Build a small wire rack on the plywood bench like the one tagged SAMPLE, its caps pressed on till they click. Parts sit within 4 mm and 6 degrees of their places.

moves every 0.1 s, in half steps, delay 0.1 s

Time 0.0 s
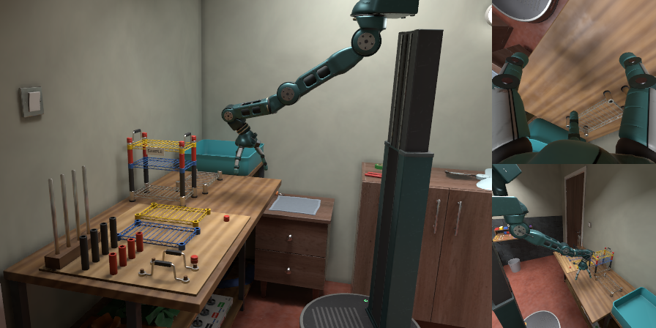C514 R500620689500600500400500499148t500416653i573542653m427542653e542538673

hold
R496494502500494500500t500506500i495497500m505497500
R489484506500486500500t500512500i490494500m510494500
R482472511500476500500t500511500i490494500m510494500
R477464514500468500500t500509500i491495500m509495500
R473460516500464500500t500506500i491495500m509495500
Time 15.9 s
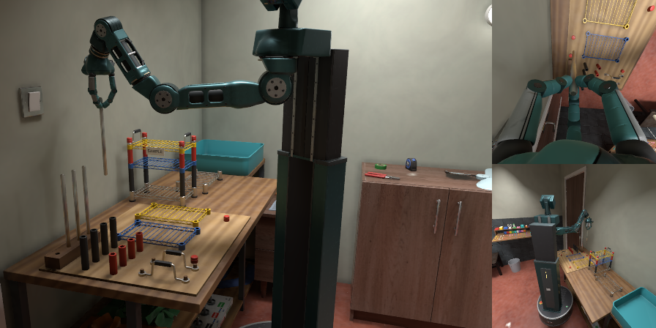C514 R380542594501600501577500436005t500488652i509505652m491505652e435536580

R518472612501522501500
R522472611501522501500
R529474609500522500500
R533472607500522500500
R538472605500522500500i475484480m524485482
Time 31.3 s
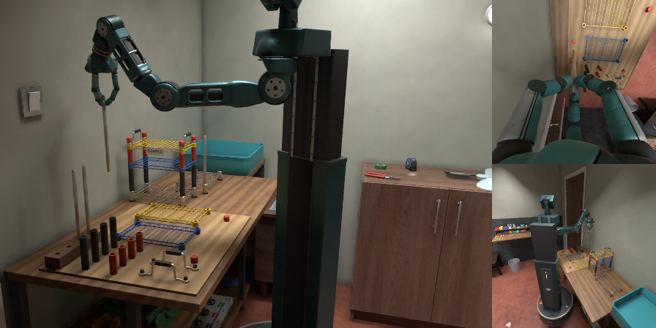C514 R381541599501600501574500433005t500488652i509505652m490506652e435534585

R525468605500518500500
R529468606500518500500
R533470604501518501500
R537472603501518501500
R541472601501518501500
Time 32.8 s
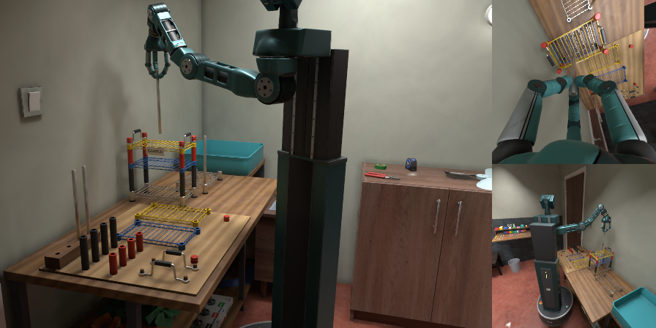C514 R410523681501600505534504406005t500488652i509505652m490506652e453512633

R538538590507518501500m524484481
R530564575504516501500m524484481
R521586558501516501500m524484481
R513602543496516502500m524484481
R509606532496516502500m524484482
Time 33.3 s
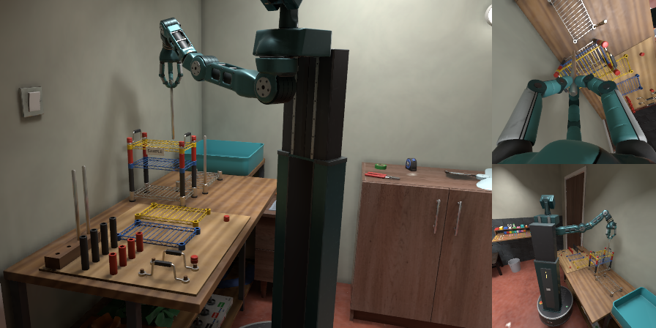C514 R419536703501600508519508402005t500488652i509505652m490506652e461516642

R506610524496514502500m524484482
R504610520496514502500m524484481
R504608517493514502500m524484481
R502600515494512500500m524484481
R501580511497510500500m524484481
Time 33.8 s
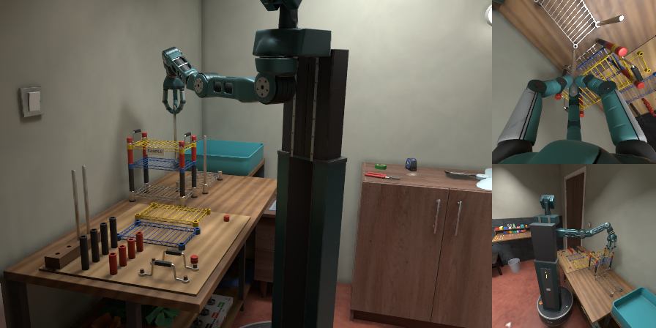C514 R421565709500600502506502400005t500488652i509505652m490506652e463531645

R500558506499506501500m524484481
R499528501499504501500m524484481
R500510500m524484481
Rm524484481
Rm524484481
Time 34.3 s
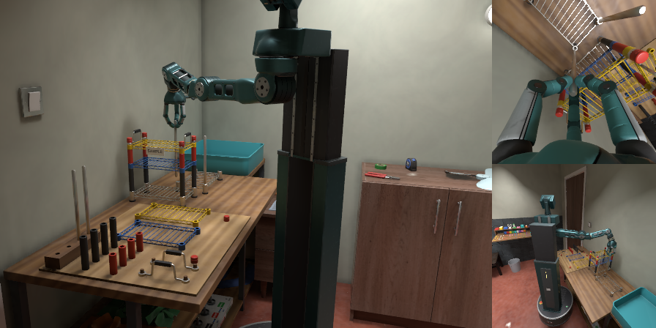C514 R421578711500600500500500400005t500488652i509505652m490506652e464533645

Rm524484481
Rm524484481
Rm524484482
Rm524484482
Rm524484481
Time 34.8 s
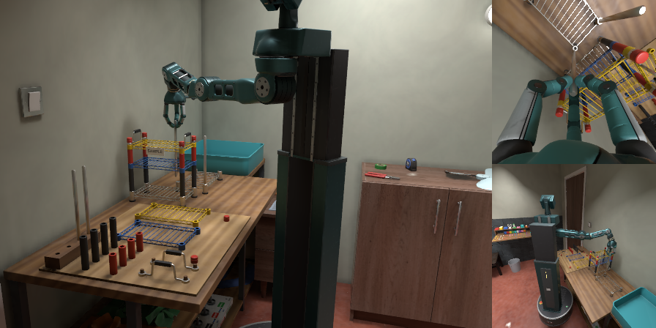C514 R421578711500600500500500400005t500488652i509505652m490506652e464534645

Rm524484481
Rm524484481
R504506498m524484482
R510512498m524484482
R510514498m524484481
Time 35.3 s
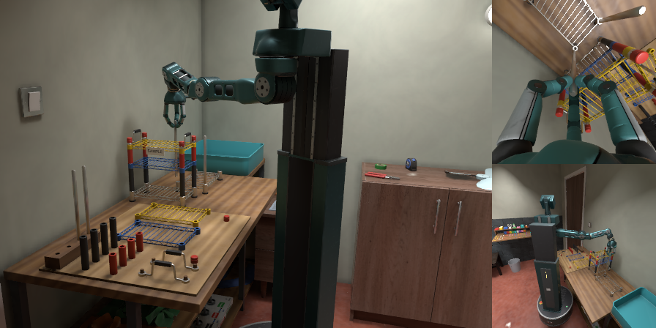C514 R421578711500600500501500400005t500488652i509505652m490506652e464535645

R507512498m524484481
R504510498m524484481
R503512500m524484482
R500510500m524484481
R500510500m523484481
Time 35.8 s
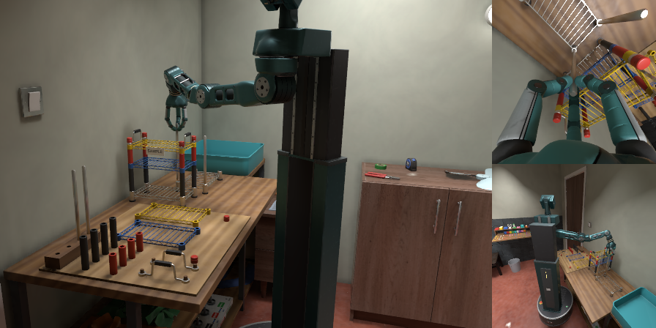C514 R422582711500600500500500400005t500488652i509505652m490506652e465540645

R500510500m523484481
R500512500m523483482
Rm523484482
Rm523483482
Ri476485481m523483482
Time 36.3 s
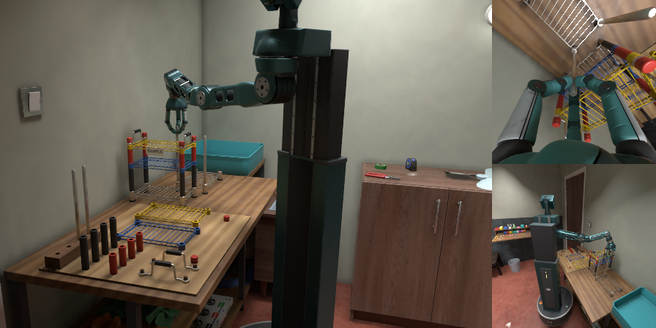C514 R422585711500600500501500400005t500488652i509505652m490506652e465541645

Rm523483482
R501502499t499518490i478486484m521484484
R501518499t499515491i481488487m518486487
R503536497t499513493i484490489m515488489
R503542497501500501500t499512494i486491491m513489491
R501536499t499511495i487492492m512489492
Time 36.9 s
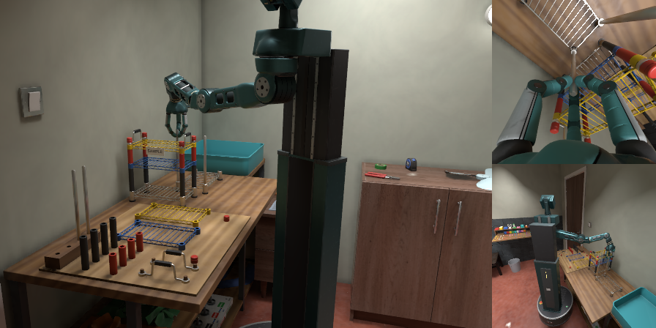C514 R423590710500600500501500400006t500488652i509505652m490506652e465544644

R501522499t499510495i488492492m511490492
Ri489493493m511490493
Rt499509495i489493493m510490493
Ri490493493m510491493
Rt500507496i492495495m507493495
Rt500502499i497498499m503498499
R500496500t500499500i500500501m499500500
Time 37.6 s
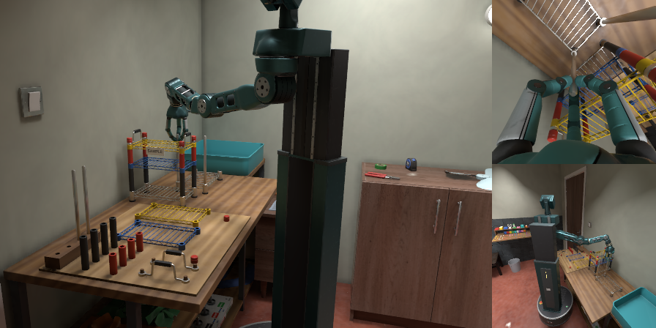C514 R423593710499600501501501400007t500488652i509505652m489506652e466549643

R500476500t500499500i501501500
R500454500t500498500i501501500m499501500
R499436499t500498500i502501499m498501500
R499432492500498500500t500495500i506503500m495503500
R496438475500496500500t500490500i511506500m491505500
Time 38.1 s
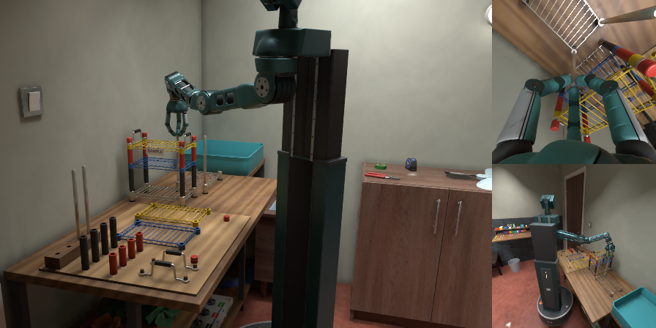C514 R423586710499600501500501400012t500485652i511506653m487507653e465545644

R490454454500492500500t500488500i512507500m489506500
R486476426499488499500
R483492402499484499500i505503500
R482506391499482499500
R482514388499482499500t500499500
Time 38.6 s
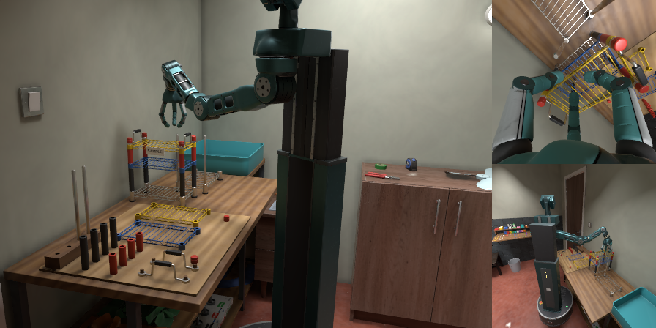C514 R420575696499600501509501400039t500472652i524514652m476514653e462553638

R481518389499482499500
R479520391499482499500
R479524391499482499500
R481524389499482499500
R481524389499482499500
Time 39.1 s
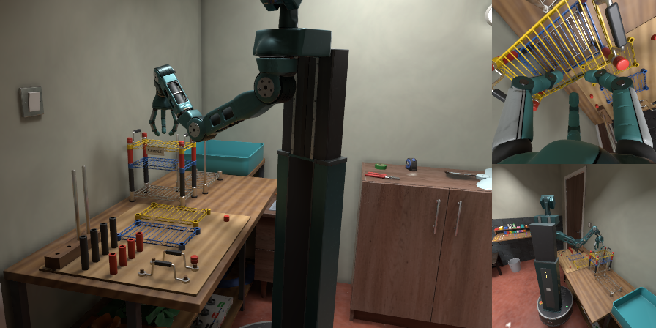C514 R415580667499600501525501403041t500471652i525514653m475514653e459569623

R481526392499482499500
R481528392500482500500
R481528392500482500500
R481528392499482499500
R481528392499482499500
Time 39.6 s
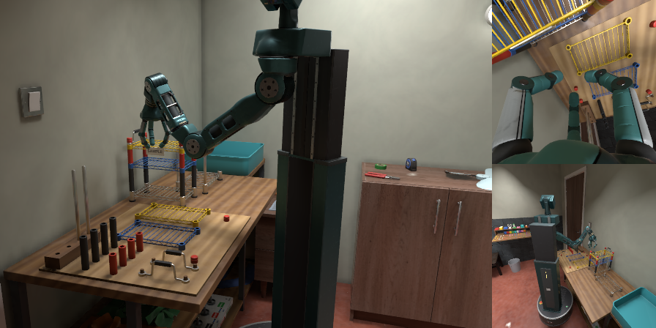C514 R411587638499600501541502409041t500471652i525514653m475514653e458580606

R481528392497482500500
R481528392497480500500
R479530394500480500500
R481530392500482500500
R482528393500482500500
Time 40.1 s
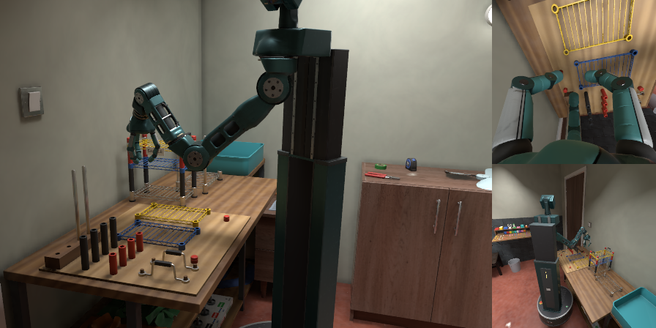C514 R406594610499600501556501417041t500471652i525514653m475514653e459586589

R482530393499482499500
R481530392499482499500
R481530392499482501500
R481528395499480501500
R481528395499480501500
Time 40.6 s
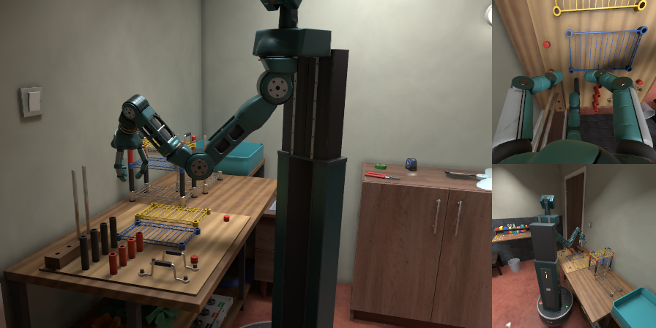C514 R401602582500600501569501427041t500471652i525514653m475514653e462589574

R479528394500482500500
R481530392500482500500
R478530392499482501500
R477528394499480501500
R474528394499480501500
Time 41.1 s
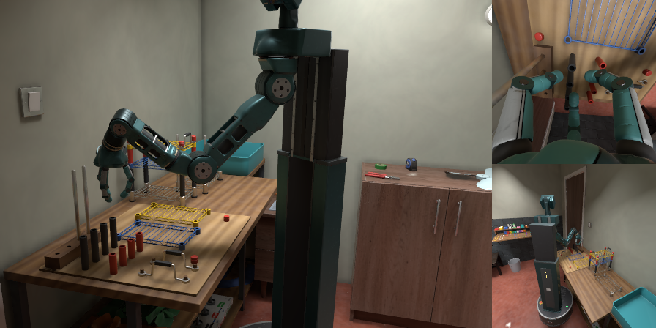C514 R395611551500600501581501441041t500471652i525514653m475514653e463586559

R472530395499482499500
R471530400499482499500
R470530407499482501500
R474524426499486501500
R481516449499490501500
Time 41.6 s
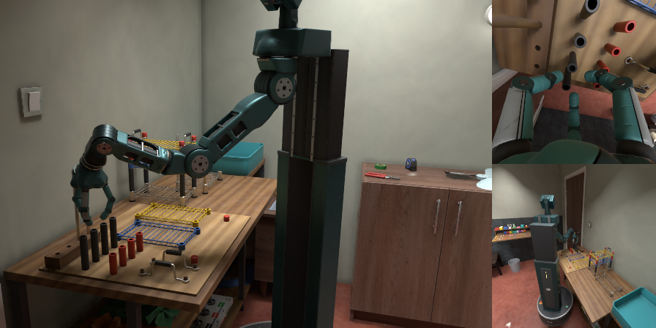C514 R389618527500600501589500455041t500471652i525514653m475514653e460578549

R489508474
hold
hold
hold
hold
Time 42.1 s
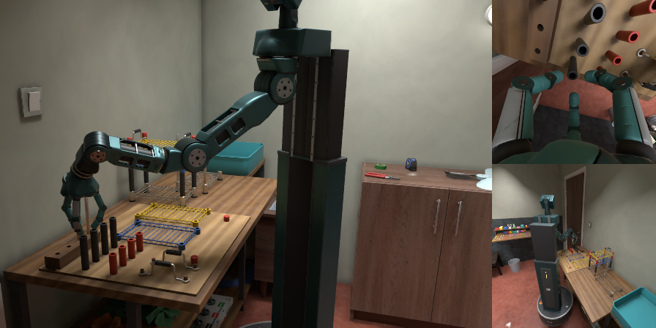C514 R386620520500600500591500459041t500471652i525514653m475514653e459574545

hold
R499516501t500505500i495497500m505497500
R496532502
R496542502499500499500t500505500
R497538500t500505500i495497500m505497500
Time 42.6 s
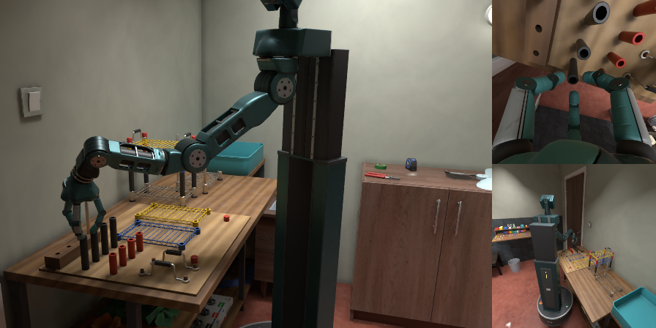C514 R386624520500600500591500459032t500475652i521512653m479512653e459574545

R500526500t500505500i495497500m505497500
Rt500505500i495497500m505497500
R500502500t500505500i495497500m505497500
Rt500505500i495497500m505497500
Rt500499500i497498500m501499500
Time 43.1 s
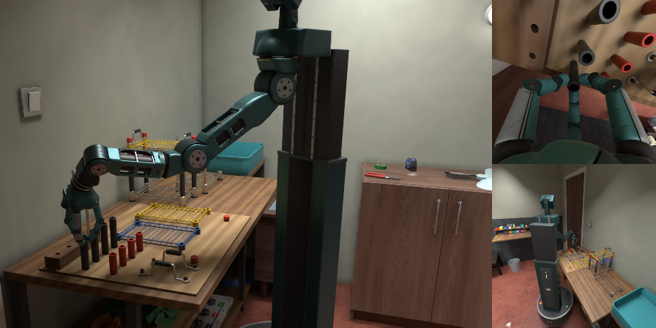C514 R386629520500600500591500459018t500482653i515509653m485509653e459575546

Rt500503498i494497497m506497497
Rt500508496i489494493m511494493
Rt500512495i486492491m514492491
R501496499t500511495
R501476499
R501452499i488493493
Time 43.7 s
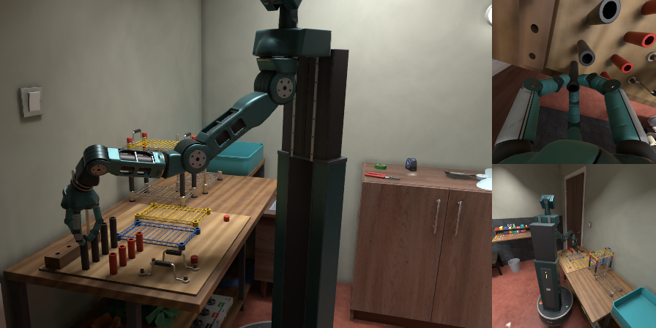C514 R386629520500600500591500459015t500484652i513507652m486508652e459575546

R503434500
R511430499500496500500
R535434494500490500500
R562444488501482499500
R587458483501476499500
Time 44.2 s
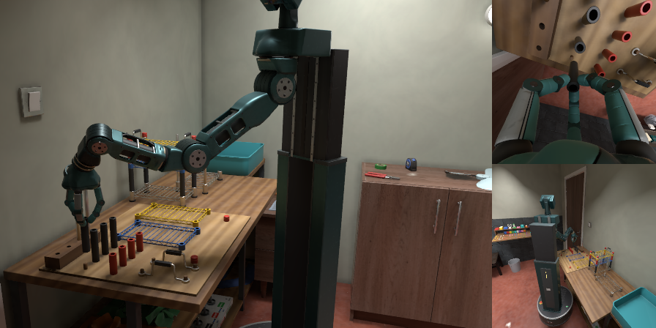C514 R389614520500600499592500462015t500484652i513507652m486508652e460575545

R604470480501472499500
R612480479500468497500
R612484479500468497500
R612488479501468496500
R612492476501468496500
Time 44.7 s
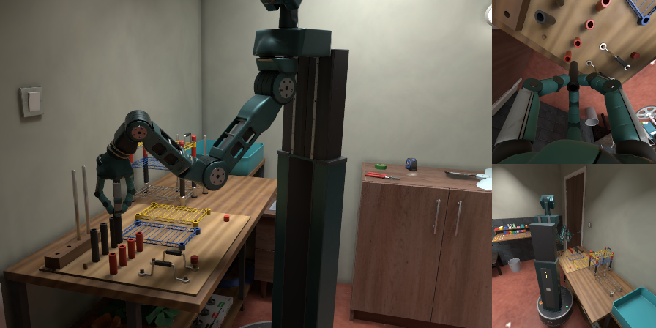C514 R415605515500600499599500486015t500484652i513507652m486508652e474588545

R613496475500466497500
R613502475500466497500
R612510473500464500500
R610516472500464500500
R612518471500464500500
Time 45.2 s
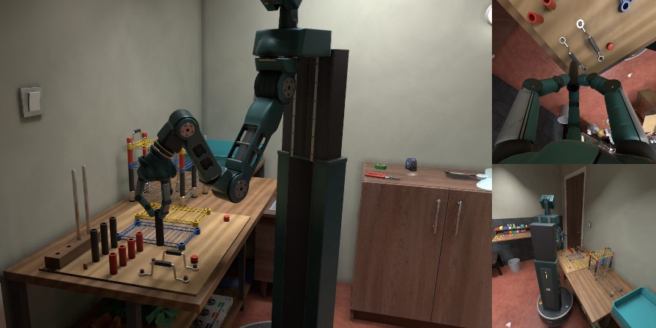C514 R444605509501600500599500516015t500484652i513507652m486508652e489597544

R612518471500464500500
R610518472499466501500m513491493
R609518474499466501500m513491493
R610514475500466500500m513491493
R610512475500464497500m513491493
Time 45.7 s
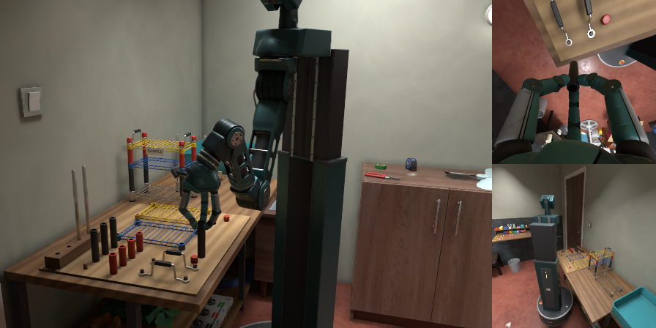C514 R473610502498600499589502546015t500484652i513507652m486508652e506604548

R612510476499464499500m513491492
R612506476499466499500m513491492
R612504479500468500500m513491492
R612502479501468499500m513491493
R612500479500466497500m512491493
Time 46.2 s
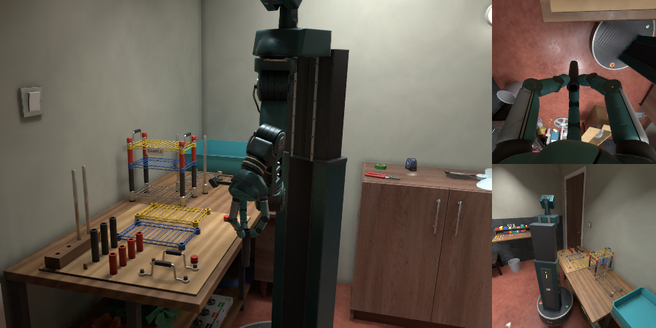C514 R503612496498600499570502572015t500484652i513507652m486508652e519606550

R612496479499466499500m512491493
R612492482499468499500m513491492
R612488485499468499500m513491492
R613486488499468499500m513491492
R611484489499470499500m512491493
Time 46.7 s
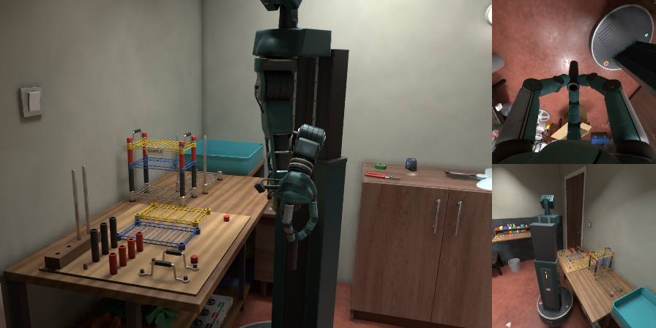C514 R532610491499600498546502589015t500484652i513507652m486508652e530605548

R611480492501470499500m512491493
R610476493501470499500m512491493
R610472496500470500500m512491493
R610468499499470499500m512491493
R609464501499470499500m512491493
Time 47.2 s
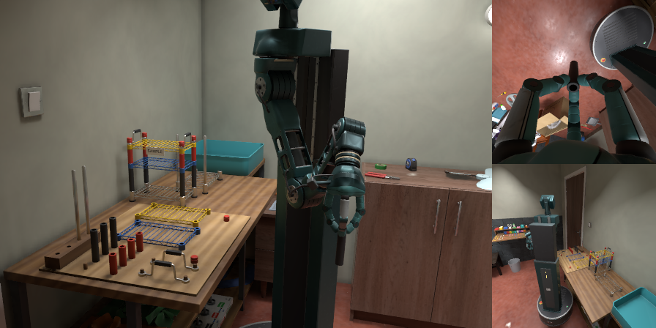C514 R565604490499600498517502599015t500484652i513507652m486508652e547598542

R606460504501472499500m512490493
R605456508501472499500m512490493
R604454512501472499500m512490493
R602450515500472500500m512490492
R599446518500472500500m512490492
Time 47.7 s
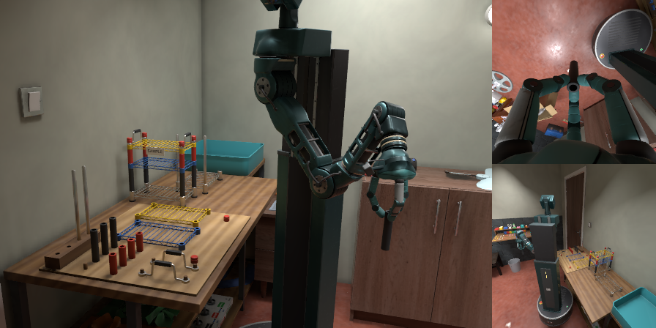C514 R593593492499600498491502600015t500484652i513507652m486508652e564586539

R595442520501474499500m512490492
R592440523501474499500m512490493
R592438526501474499500m512490493
R591436527501474499500m512490493
R591436527503474500500m512490493
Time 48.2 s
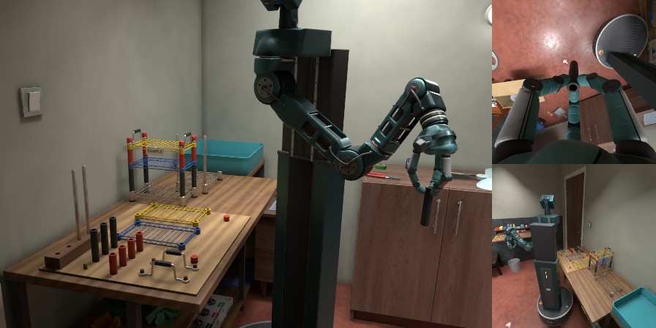C514 R615579497499600499469501595015t500484652i513507652m486508652e578574539

R594438524503474500500m512490493
R596442521501474499500m512490492
R598444520500474497500m512490492
R596446515500474497500m512490492
R590450513500476497500m512490493
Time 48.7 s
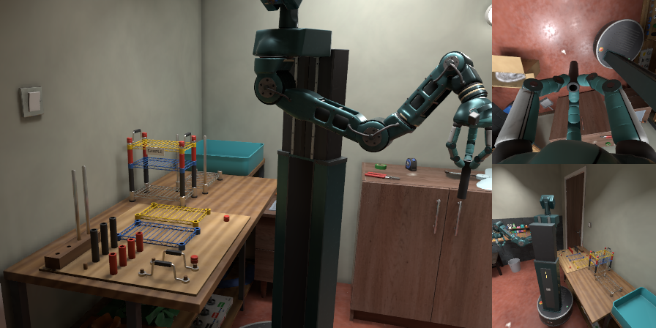C514 R640564503499600501448499585015t500484652i513507652m486508652e591553541

R573460508500482497500m512490493
R553472507499486499500m512490493
R527486503m512490493
Rm512490493
R499500499500500497500m512490493
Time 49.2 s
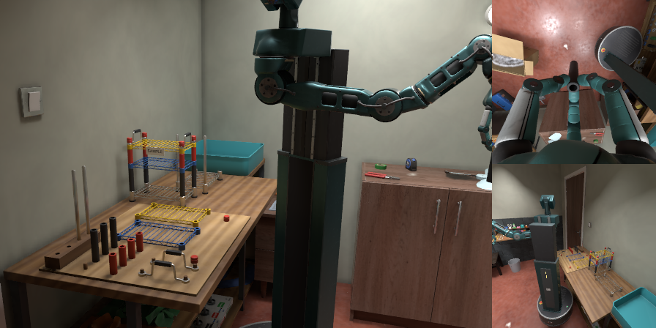C514 R657555506499600500435499576015t500484652i513507652m486508652e597534543

Rm512490492
Rm512490492
R500500500m512489492
Rm512490493 B499500496
Rm512490493 B497500490
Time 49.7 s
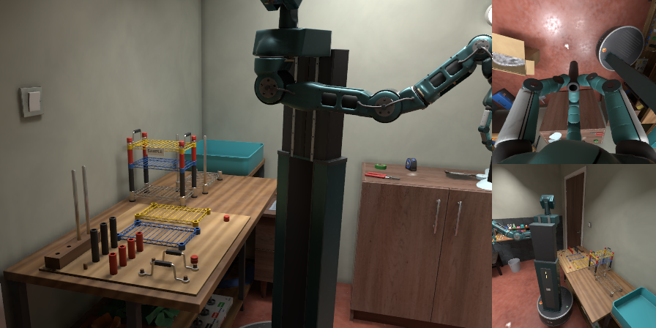C514 R657555506500600500435500576015t500484652i513507652m486508652e597535543

Rm512490493 B494500482
Rm512489493 B491500474
R500500500m512489493 B489500467
Rm512489493 B487500460
Rm512489492 B485501453
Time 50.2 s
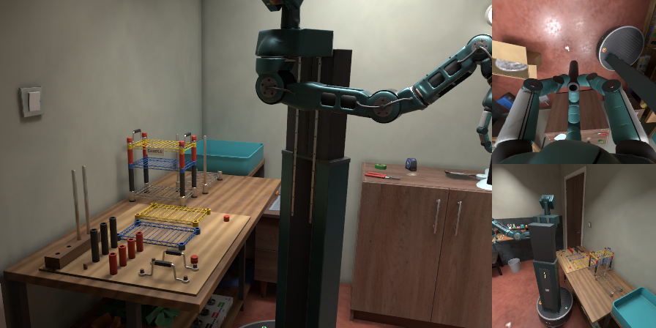C514 R653555500500600500441500581015t500484652i513507652m486508652e596535541

R499498499m512489492 B482501447
Rm512489492 B480501441
Ri489493494m512489493 B479501437
Ri489493494m512489493 B477501431
R500500500i489493494m512489493 B476502427
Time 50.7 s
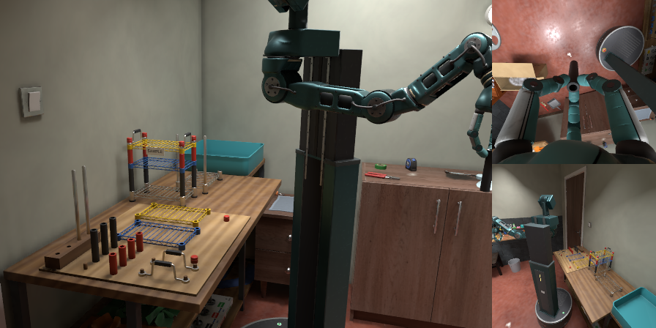C514 R639555484500600500458500591015t500484652i513507652m486508652e591535536

R499500499i489493494m512489492 B474502422
Ri489493494m512489492 B473502419
Ri489493494m512489492 B472502418
Ri489493494m512489493 B472502415
Ri489493494m512489493 B471503414
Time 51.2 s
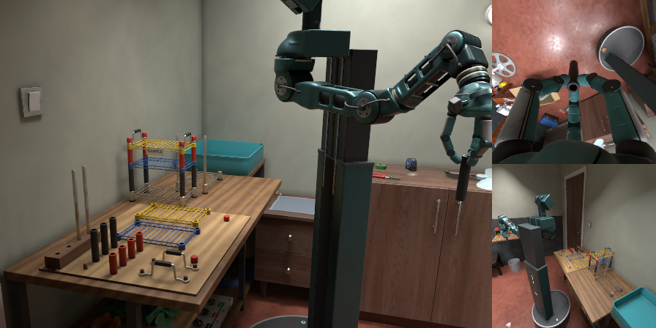C514 R615555467500600500485500599015t500484652i513508652m487508652e584535530

Ri489493493m512489492 B471503413
Ri489493494m512489492 B471503414
Ri489493494m512489492 B471503415
Ri489493494m512489492 B472503416
Rt499511495i489493494m512489492 B472503418
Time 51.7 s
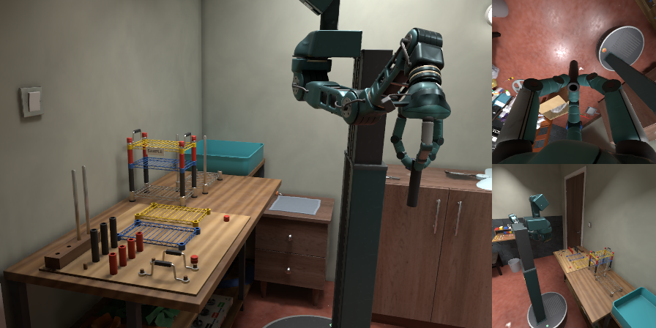C514 R580555456500600500520500598015t500484652i513508652m487508652e572535526

Ri489493494m512489492 B473502421
Ri489493494m512489492 B474502424
Ri489493494m512489492 B476502427
Ri489493494m512489492 B477502430
Ri489493494m512489492 B479502436
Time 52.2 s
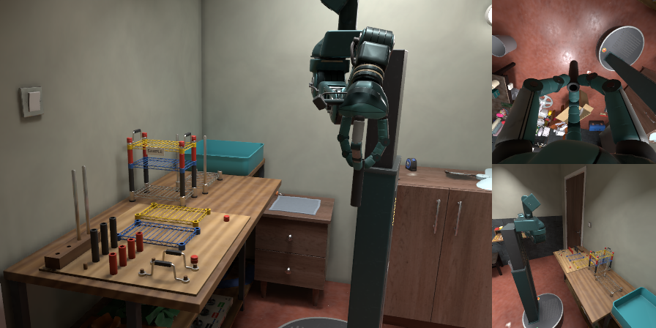C514 R553555456500600500544500590015t500484652i513508652m487508652e564535526

R500500500i489493494m512489492 B481502442
Ri489493494m512489492 B482502447
Ri489493494m512489492 B484502453
Ri489493494m512489492 B486501460
R503500500i489493494m512489492 B489501468
